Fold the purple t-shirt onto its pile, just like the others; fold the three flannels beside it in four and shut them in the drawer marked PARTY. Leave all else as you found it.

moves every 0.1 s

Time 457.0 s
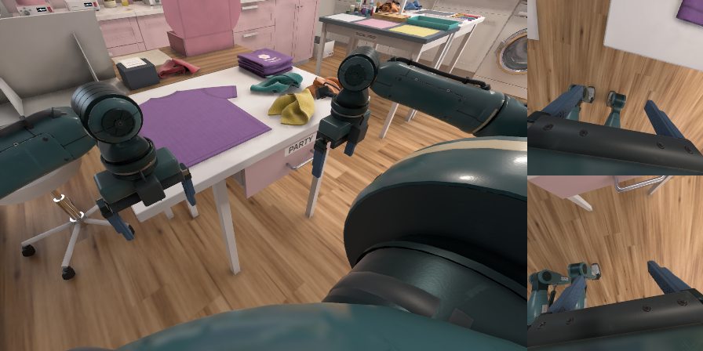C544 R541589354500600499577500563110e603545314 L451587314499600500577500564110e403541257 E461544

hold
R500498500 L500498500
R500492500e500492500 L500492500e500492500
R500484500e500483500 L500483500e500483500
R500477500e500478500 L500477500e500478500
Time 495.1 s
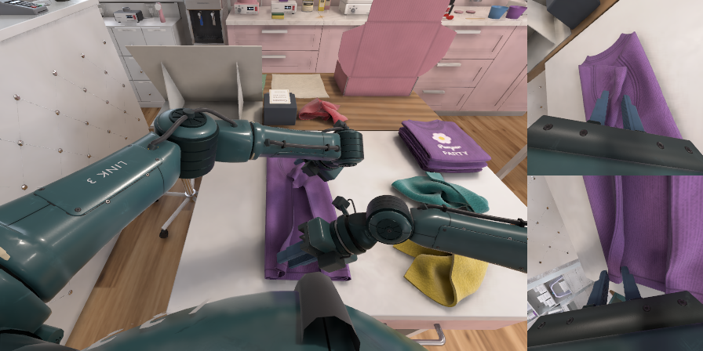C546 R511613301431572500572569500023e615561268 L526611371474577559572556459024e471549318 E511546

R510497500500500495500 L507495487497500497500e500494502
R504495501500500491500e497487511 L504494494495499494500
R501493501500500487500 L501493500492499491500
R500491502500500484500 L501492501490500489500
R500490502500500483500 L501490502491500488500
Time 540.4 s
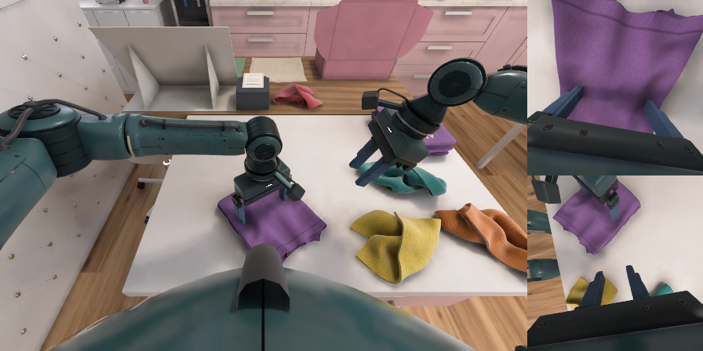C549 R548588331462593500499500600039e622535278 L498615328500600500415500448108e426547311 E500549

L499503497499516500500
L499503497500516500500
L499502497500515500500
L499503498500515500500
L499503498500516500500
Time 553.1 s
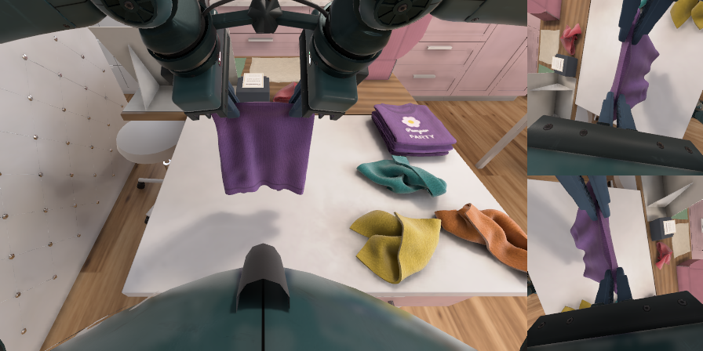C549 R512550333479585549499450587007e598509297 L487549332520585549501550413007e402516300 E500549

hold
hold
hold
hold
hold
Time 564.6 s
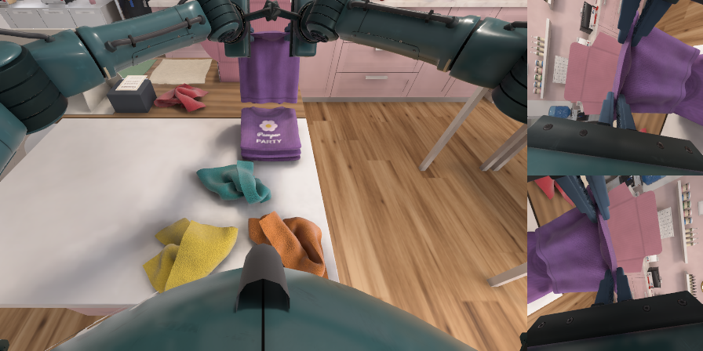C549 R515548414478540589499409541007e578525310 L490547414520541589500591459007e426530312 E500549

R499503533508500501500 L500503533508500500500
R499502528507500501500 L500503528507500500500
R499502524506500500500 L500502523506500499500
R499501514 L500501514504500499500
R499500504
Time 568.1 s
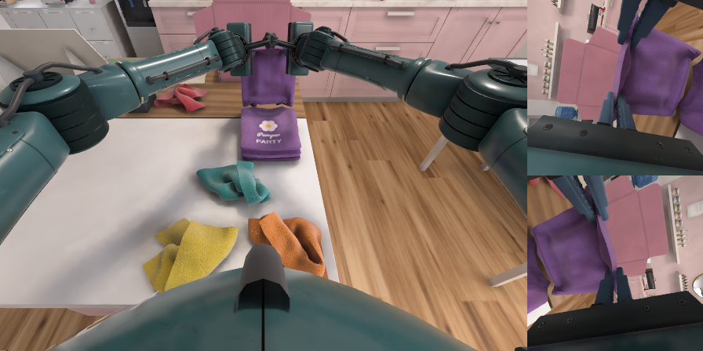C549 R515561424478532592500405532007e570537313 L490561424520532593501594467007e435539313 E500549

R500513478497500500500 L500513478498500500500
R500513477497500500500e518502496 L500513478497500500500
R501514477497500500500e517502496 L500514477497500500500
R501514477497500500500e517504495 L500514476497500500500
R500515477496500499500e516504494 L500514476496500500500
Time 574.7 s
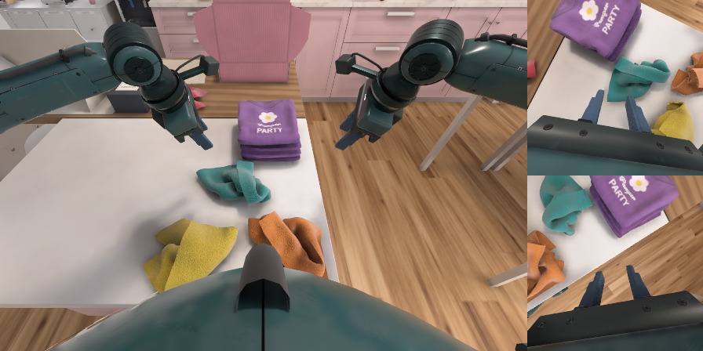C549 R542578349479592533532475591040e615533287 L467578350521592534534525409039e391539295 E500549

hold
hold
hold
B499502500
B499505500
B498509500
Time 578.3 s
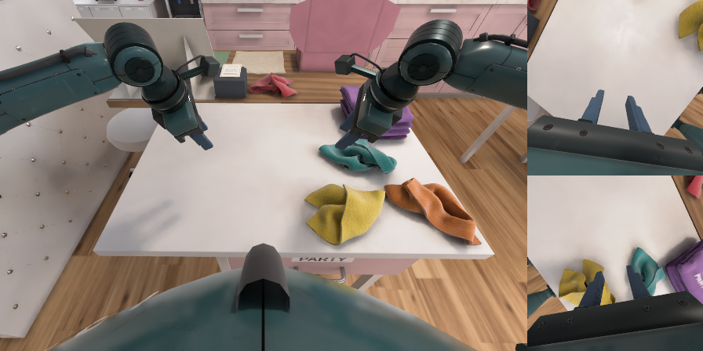C549 R542578349479592533532475591040e615533288 L467578350521592534534526409039e392540295 E500549

hold
hold
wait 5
L501500499
R501500501499498499500 L506500497498497500500
R502500502498496499500 L512501494497493501500
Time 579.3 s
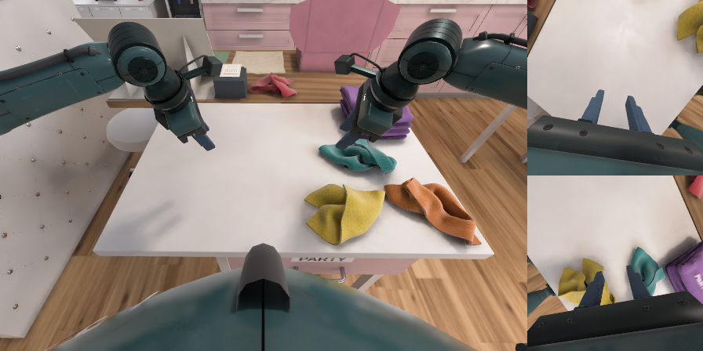C549 R542578349479592532530475592040e615533288 L469578349520592533537524410039e392539295 E500549

R503500502497495499500 L516501493496491501500
R504500502497494498500 L518501492495491501500
R504500502497493498500 L519502491494490501500
R505500502497493498500 L521503489494488501500
R506500502496493497500 L522504489494487501500
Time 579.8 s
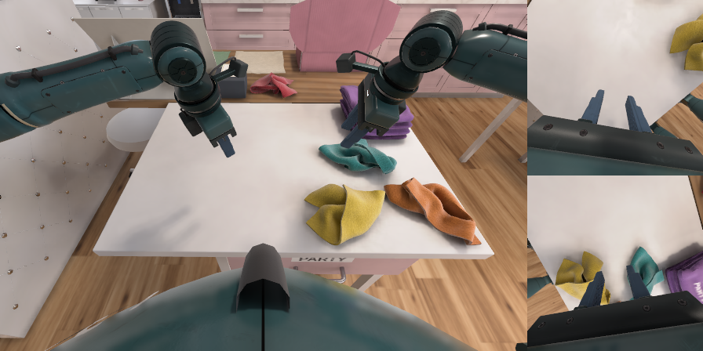C549 R544578350479595523518480596040e614533289 L479580344512596527554516417039e402539302 E500549

R507500502496492497500 L523505488493487501503
R507500502496492497500 L524506488493487501500
R507500501496491497503 L525507488493485501500
R508500501495491497500 L526508487492484501500
R509500501495491497500 L526508486491484501500
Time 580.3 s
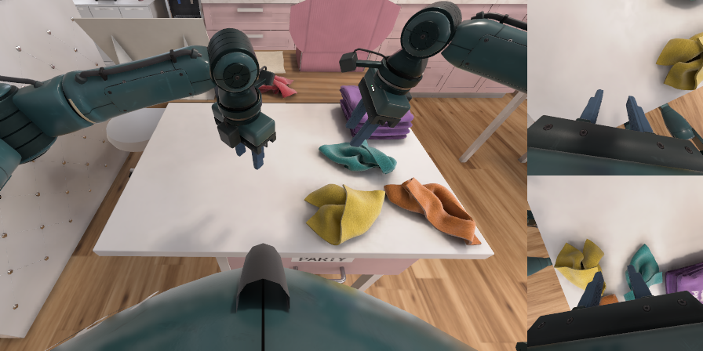C549 R549578351481598512501488599043e612533291 L493583338504599515575507434042e418540309 E500549

R509500501495490497500 L526509487492484501500e529502508
R509500500495490496500 L526509487492484501500
R510500500496490496500 L526509487492484501500
R511500500496489497500 L526511486492484501500
R512500499498486498500 L527513485495485500500
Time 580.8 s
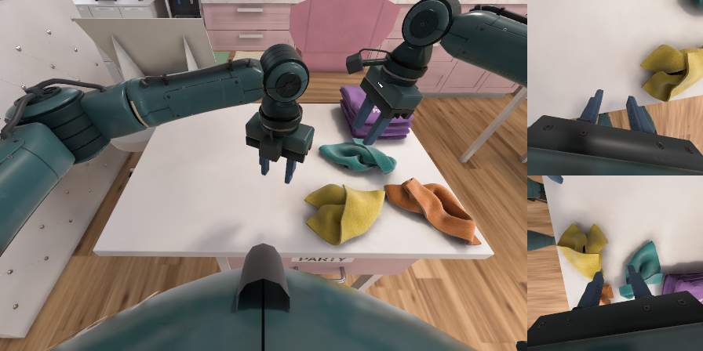C549 R554578351486599500480497598043e610532293 L507589330500600500591500459042e434543313 E500549

R512501498501483499500 L528514485498487498500
R513502496503482500500 L528515485500488497500
R514502495503482500500 L528517485500488498500
R514503494503482500500e509500491 L527518486499488498500
R513503494502483500500e508497491 L523518488499489498500
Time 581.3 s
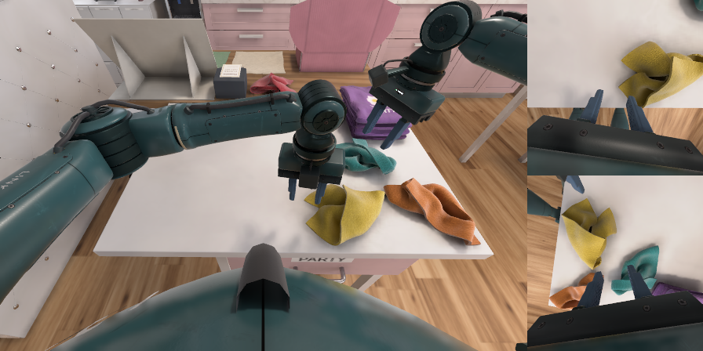C549 R561580348486599500448492585043e614533289 L522598322504600499598496482042e445550312 E500549

R512503494502484500500e508499491 L518517490500490498500
R511503495502485500500 L514516492500490498500
R509503496502486500500 L509513496500491498500
R508503496502487500500 L505512497500493499500
R507503496502488500500 L501510499e500502499
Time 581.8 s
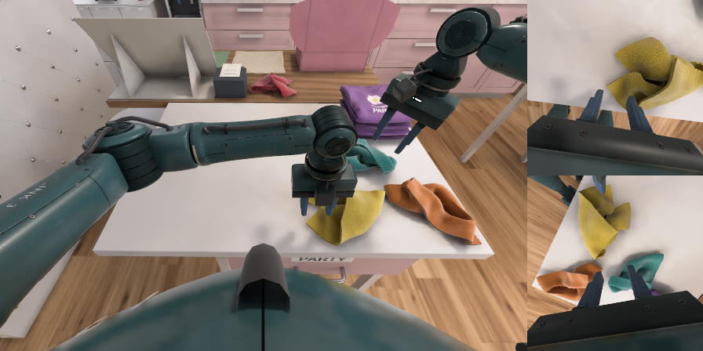C549 R567581346486599500427489568043e617533285 L528606319506600500600494498042e450555310 E500549

R506503497502489500500 L500509500
R505502498501490500500 L500508501500500499500
R504502498501492500500 L500507500
hold
R501500500
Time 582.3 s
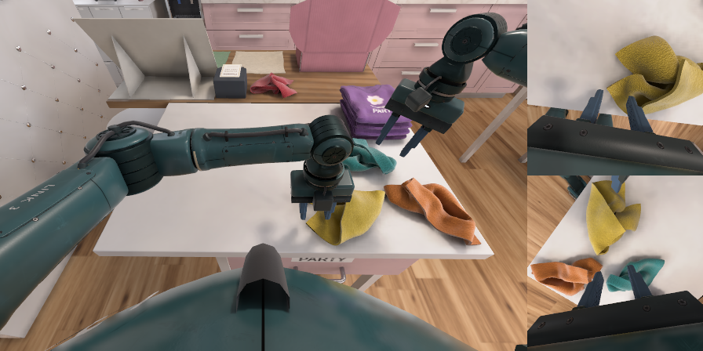C549 R569582345486599500419488557043e619534283 L528609320507600500600493498042e450556310 E500549

R500500500500500499500
R500500500
hold
L499501500
L497506500
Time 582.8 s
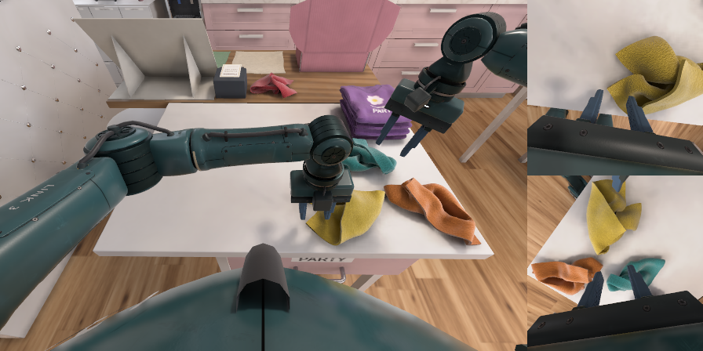C549 R569582345486599500419489557043e619534283 L527609320507600500600493498042e449556310 E500549

L496511501
L497513501
L499513500
L500512500
L500510500
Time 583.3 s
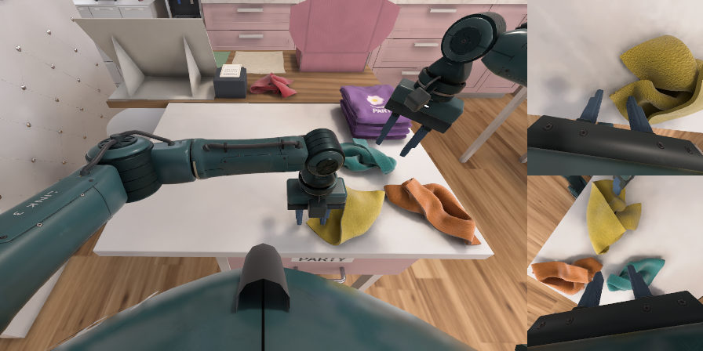C549 R569582345486599500419489557043e619534283 L526616320507600500600493498042e449559309 E500549

L500508500
L500506500
L500503500
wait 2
L501502500500500500496
L502502500500500500491
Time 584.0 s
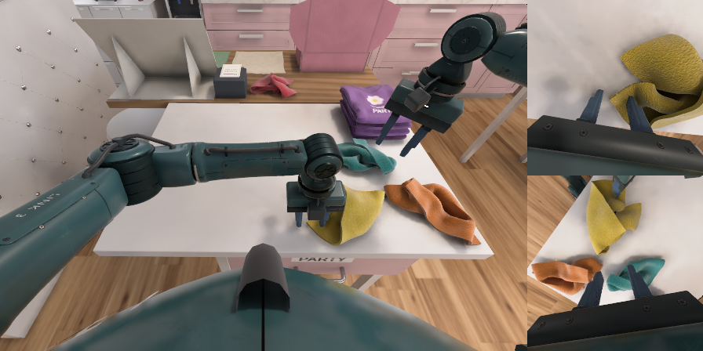C549 R569582345486599500419489557043e619534283 L526618320507600500600493497042e449561309 E500549

L503502500499500499500
L503502500499500499494
L503502500500500499500
L503502500500500499495
L503502499500500499500
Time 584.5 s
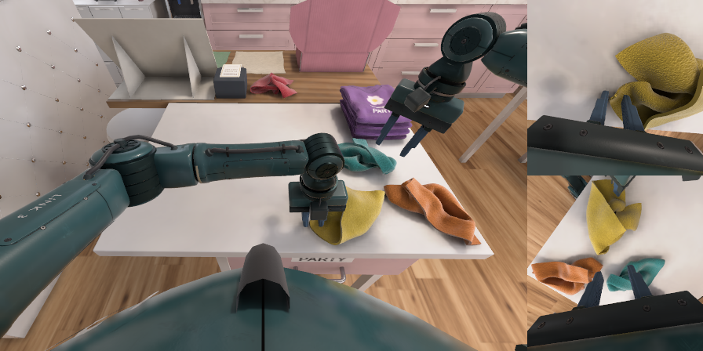C549 R569582345486599500419489557043e619534283 L528618320509600500600491497023e449561308 E500549

L502502499500500499495
L503502500500500498500
L502502500500500498495
L503502500500500497500
L503502500499500496493
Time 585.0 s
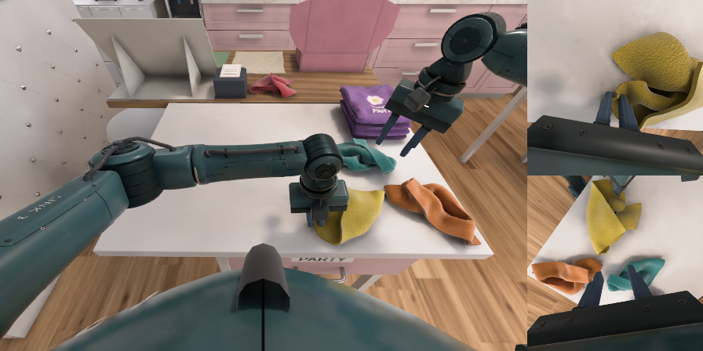C549 R569582345486599500419489557043e619534283 L530618320513599500599487497013e448562308 E500549

L503501499499500494494
L502501500500500493500
L502502500500500495500
hold
hold
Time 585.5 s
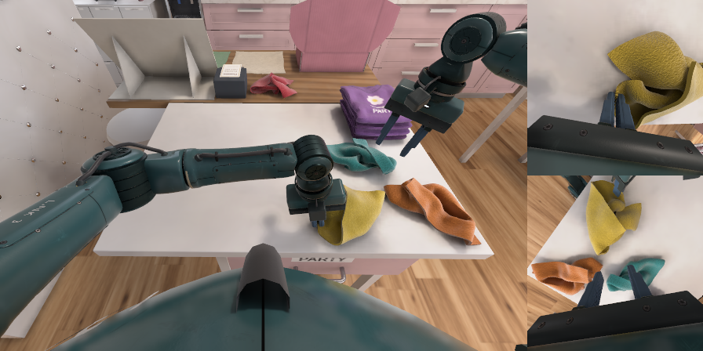C549 R569582345486599500419489557043e619534283 L531618320522598500597478497005e445564308 E500549

hold
hold
L494496498501502496500
L487491497502505493500
L481488497502508492500e466499499
L478488496503510491495e462496498
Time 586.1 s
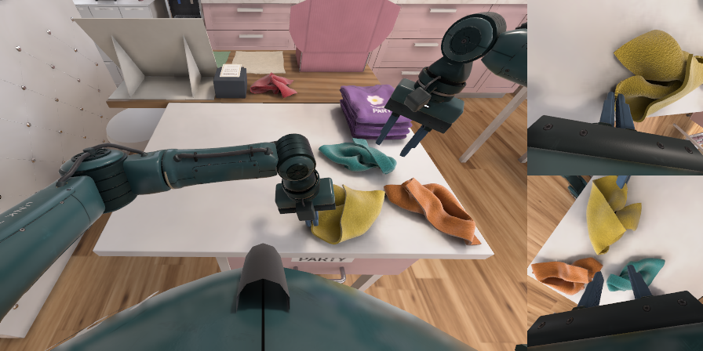C549 R569582345486599500419489557043e619534283 L527615319529596500595471492005e435564307 E500549

L474490496504511492500e459496495
L469493495505512494500e460498491
L467495495506513495500
L467496495506513495500
L468497496505512496500
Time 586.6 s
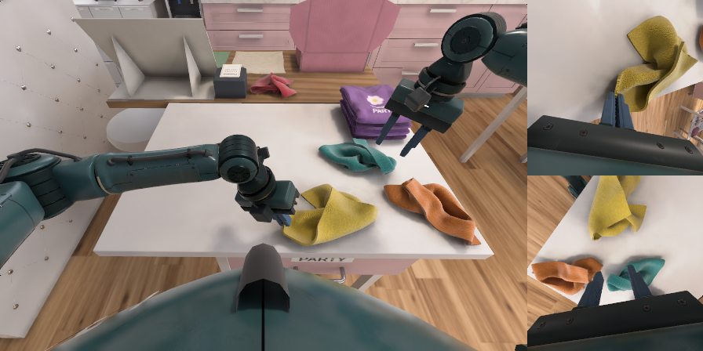C549 R569582345486599500419489557043e619534283 L511611316541591502587462468003e413563302 E500549

L469498496504511496500
L472499496504509496500
L477499497503507497500
L488500499502504499500
L496500500500502500500
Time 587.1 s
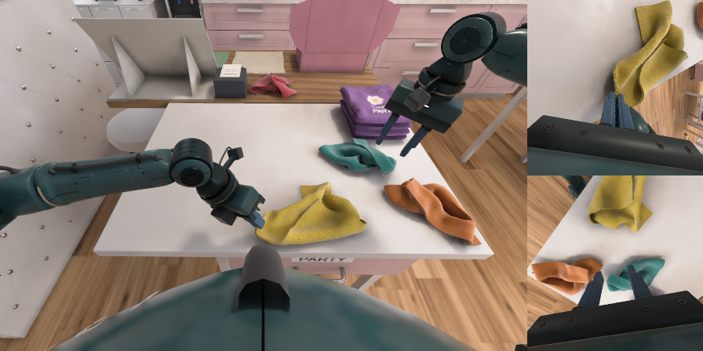C549 R569582345486599500419489557043e619534283 L497610315547588501577460451003e399561294 E500549

hold
L500500500
hold
R498500500
R489501501500501499500
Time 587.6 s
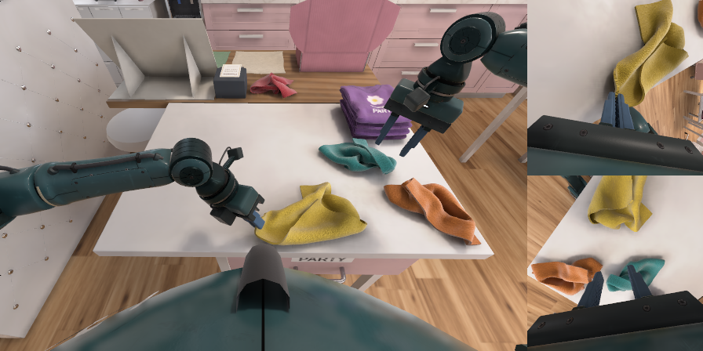C549 R568582345486599500419489557043e619534283 L496610314547588500577459451003e399561294 E500549

R478503501500502498500
R470506501500503496500
R465509501500504496497
R462512501499504495500
R461515501499505495500
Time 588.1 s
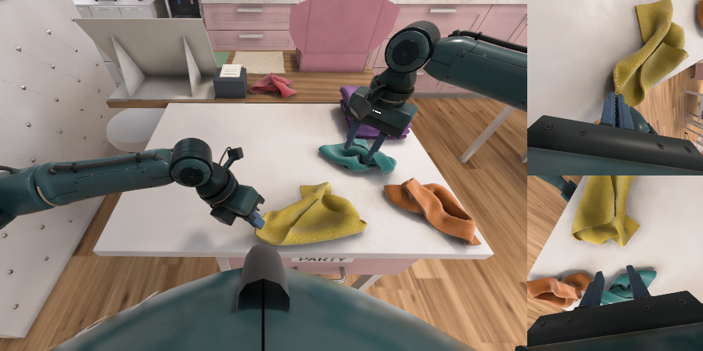C549 R550587346495600500422496562040e610535293 L496610314547588500577459451003e399561294 E500549

R460518502500505495500e470502525
R460521502500505495500e469503523
R460523502498504495500e464508523
R462527501497504496500e464512520
R469529501497503497500e470512514
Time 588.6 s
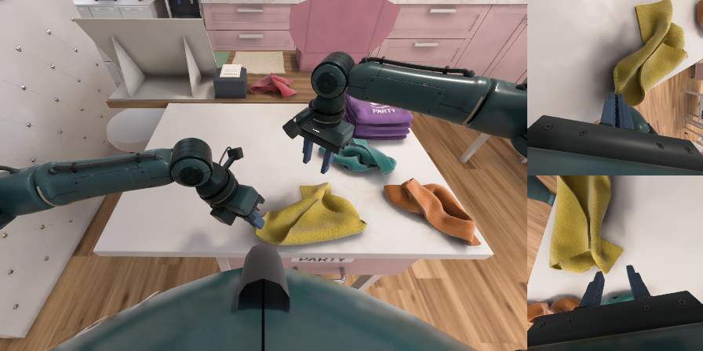C549 R531598346503600497427504568040e591538306 L497610314547588500577459451003e399561294 E500549

R479530501498502498500
R489527501499502499500
R497525500
R500514500
hold
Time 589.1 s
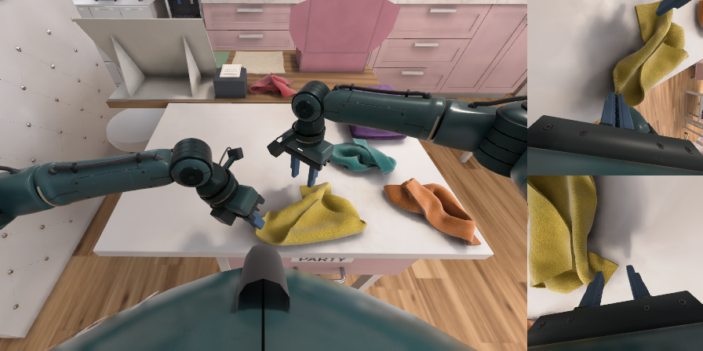C549 R525611346505600495429507570040e584545308 L496610314547588500577459451003e399561294 E500549

R500500500
hold
R501501500
R501505499
R500509498
R500511498
R500511499
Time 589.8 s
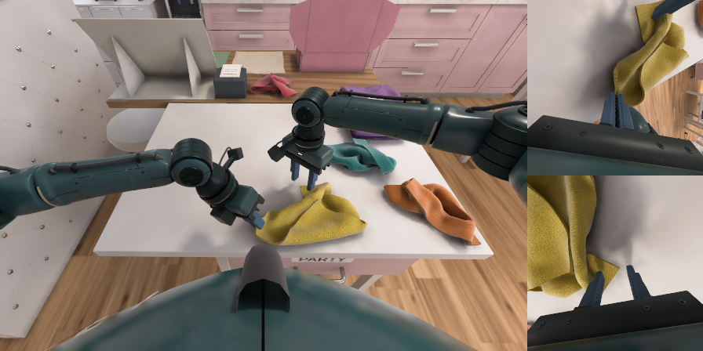C549 R525615346505600495429507570040e584547308 L496610314547588500577459451003e399561294 E500549

R500510500
R500509500
R500508500
R500505500500500500495
R501502500
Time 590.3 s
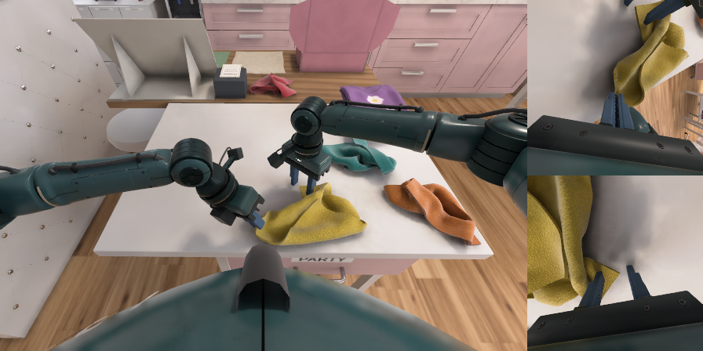C549 R525619346505600495429507570037e584549308 L496610314547588500577459451003e399561294 E500549

R501501499500500500493
R502502498499500499500
R502501498499500499495
R502501498499500499500
R502501498499500499495
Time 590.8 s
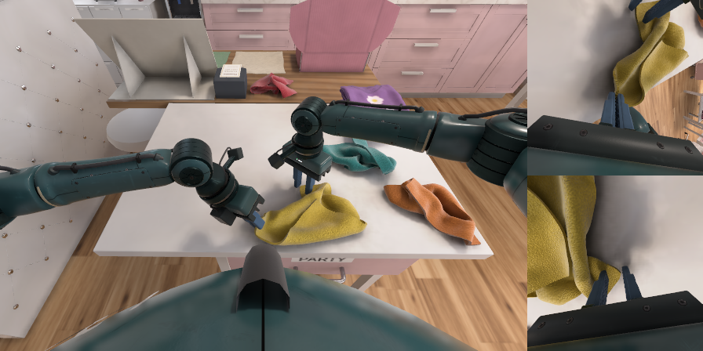C549 R526619345506600494429509570025e584549308 L496610314547588500577459451003e399561294 E500549

R503501497498500499500
R503501498498500498494
R503501498498500498500
R502501498498500498492
R503501497495500495493
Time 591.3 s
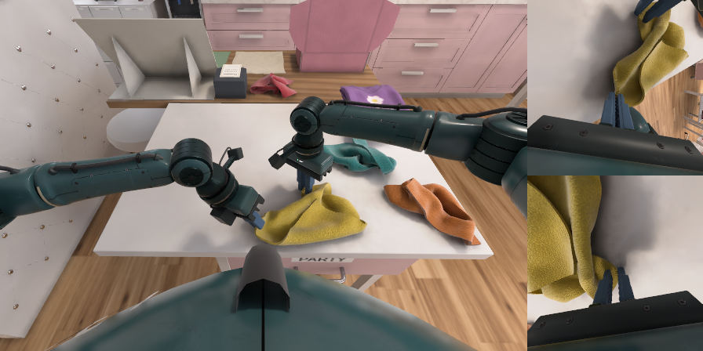C549 R527619344509599491430513570011e583549308 L496610314547588500577459451003e399561294 E500549

R503501497494500493500
R502501497495500495495
hold
hold
hold
hold
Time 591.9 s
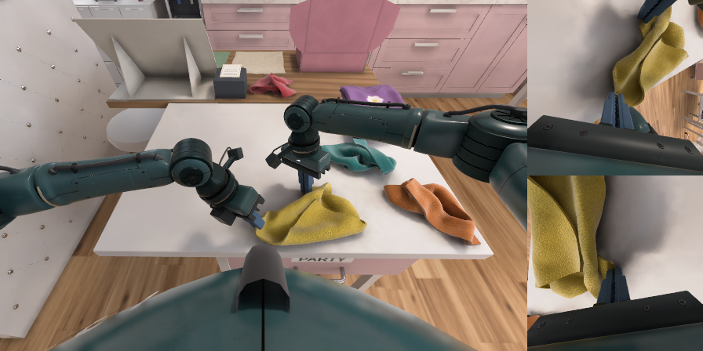C549 R528619343516597484431523569003e579549309 L496610314547588500577459451003e399561294 E500549

R499494500501502502500 L497495502502503500500
R498487499502505505500 L494490503503506500500
R497481499502506506500e514490497 L492486504504507500500
R496478499502507507500e514488497 L491485504504508500500
R495476498503508508500 L489484505505509500500
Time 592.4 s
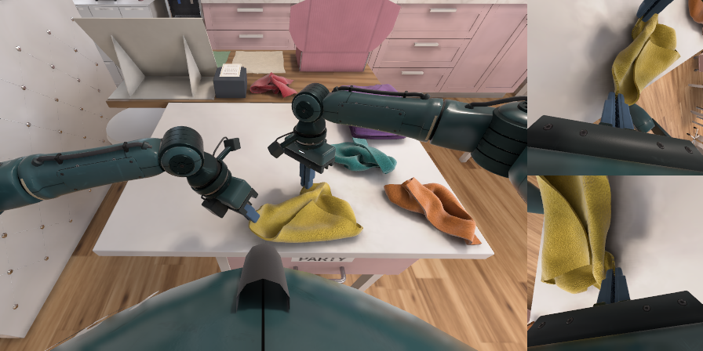C549 R527612343508599486434516574003e584545308 L494605316547588501572462442003e396558294 E500549

R495475498503509508500 L489483505505510500500
R495474498503510509500 L488481506506511500500
R495472497503511510500 L488479507506512500500
R494472496503511510500 L487479507506512500500e491485497
R493472496503511510500 L486478507507513500500e491486496
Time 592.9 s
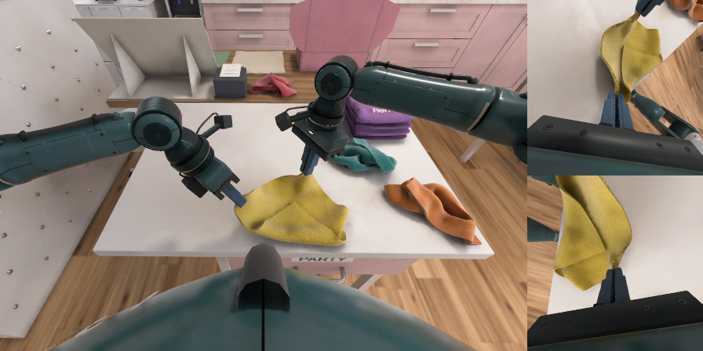C549 R524596341487599493450499587003e594541304 L486593319547588500557470424003e391551292 E500549

R493472495503511511500 L485478508507513500500e490486495
R493472495503512511500 L485477508508513499500e491488494
R493474494501511511500 L485477509510513499500
R492475493500510511500 L484477510511513498500
R492477492499509511500 L484479511511513497500
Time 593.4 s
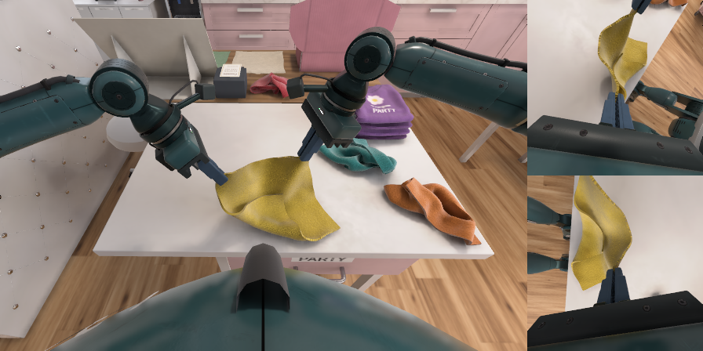C549 R520582338467594502470488595002e602539299 L478581324549587503536483408003e386545288 E500549

R492478491499509511500 L484479512512513497500
R492480490499509510500 L485479511512513498500
R492480490499509510500 L485478510512513498500
R492479491499509510500 L485478508511512498500
R492479491499508510500e508495493 L485478507511512498500
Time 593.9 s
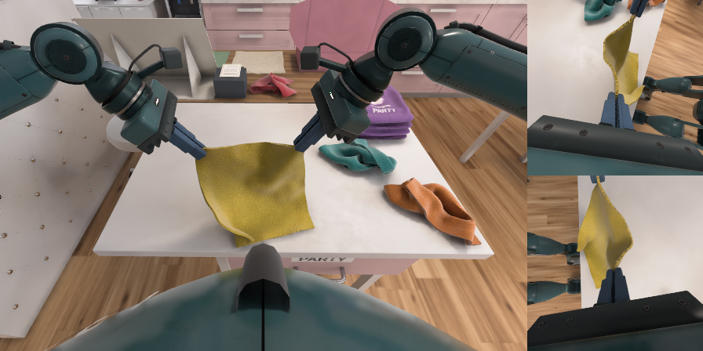C549 R515570333450586508490486598002e608538294 L470569329554584510512504401003e380542282 E500549

R491478492500506508500 L485478504510510498500e491493489
R491477494502505506500 L485477502509508498500e491491488
R491476494503503504500 L486475499508505499500
R491476495505501502500 L487476497506501500500
R491476497505500500500 L487477497505500500500
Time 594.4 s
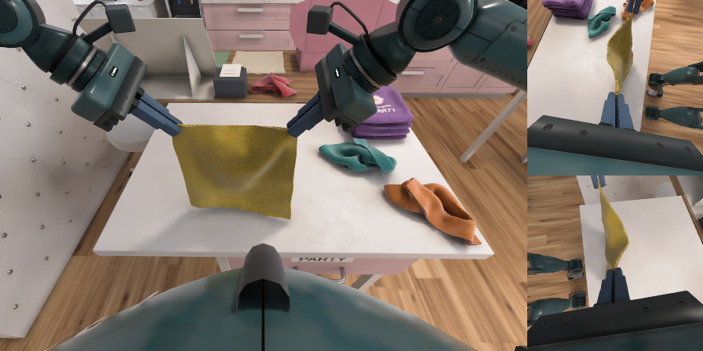C549 R511558330442581514499482598002e609533294 L462557330557581515500518402003e376538276 E500549

R491477497505500500500 L488477497505500500500
R492479497504500500500 L489479496504500500500
R493482497504500500500 L491482496504500500500
R496490499 L495490497
L499497499
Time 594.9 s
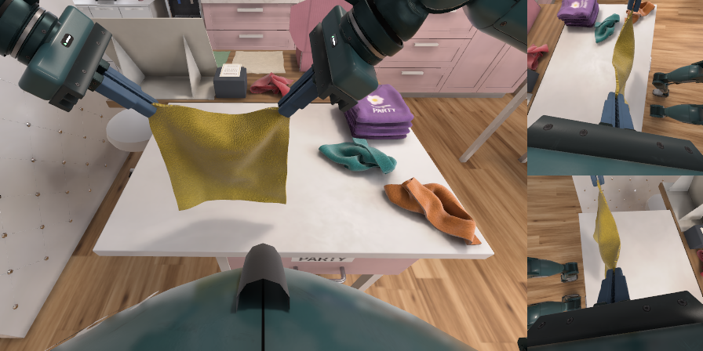C549 R506547328443579521499474597002e606528296 L456546328557579522501526403003e374535272 E500549

hold
R500500500
hold
hold
hold
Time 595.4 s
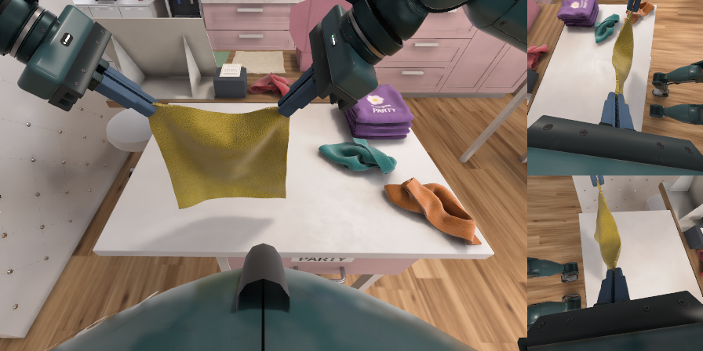C549 R506547328443579521499474597002e606528296 L456546328557579522501526403003e374535272 E500549

hold
hold
hold
hold
hold
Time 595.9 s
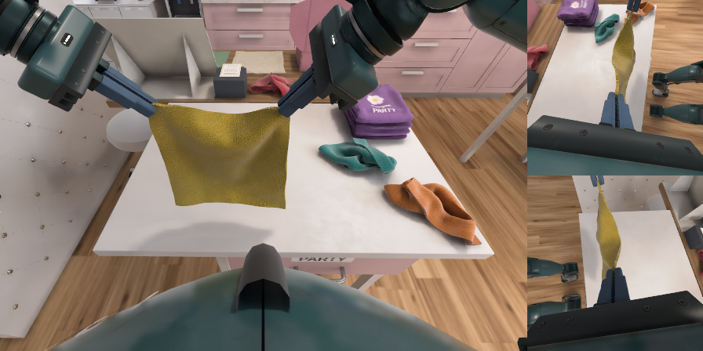C549 R506547328443579521499474597002e606528296 L456546328557579522501526403003e374535272 E500549

hold
hold
hold
hold
hold
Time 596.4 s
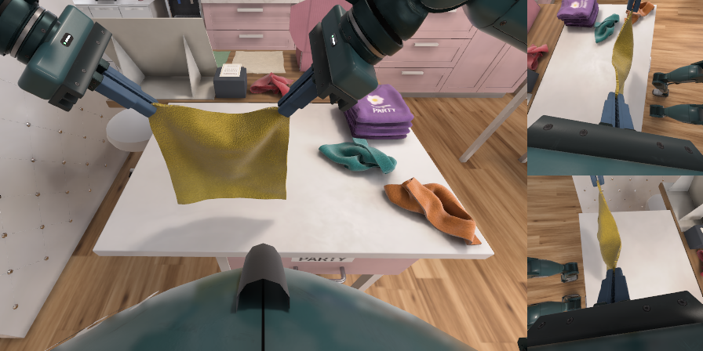C549 R506547328443579521499474597002e606528296 L456546328557579522501526403003e374535272 E500549

hold
hold
hold
hold
hold
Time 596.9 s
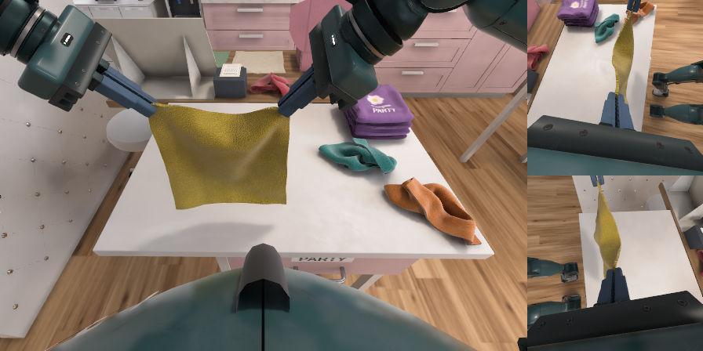C549 R506547328443579521499474597002e606528296 L456546328557579522501526403003e374535272 E500549

hold
hold
hold
hold
hold
